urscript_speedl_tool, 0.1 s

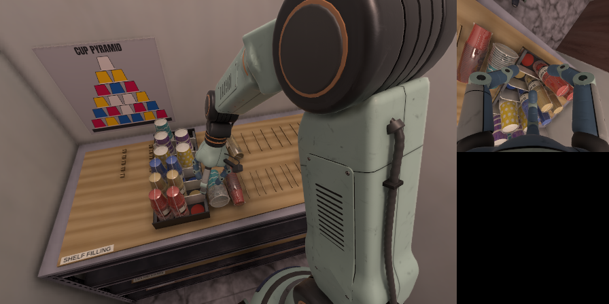R -66 541 347, -20 95 -26, -92 -27 -29, 55, tips 0 -35 146, 31 18 146, -31 18 146. Base. Camera 737, 0 75 66, 100 0 0

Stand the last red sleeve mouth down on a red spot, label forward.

speedl(in_tool([-0.003, -0.188, 0.007, -0.25, 0.10, 1.85]), a=5)
rq_move(156)
set_thumb([0.000, 0.000, 0.000])
set_index([0.000, 0.000, 0.000])
set_middle([0.000, 0.000, 0.000])
set_base([0.000, 0.000, 0.00])
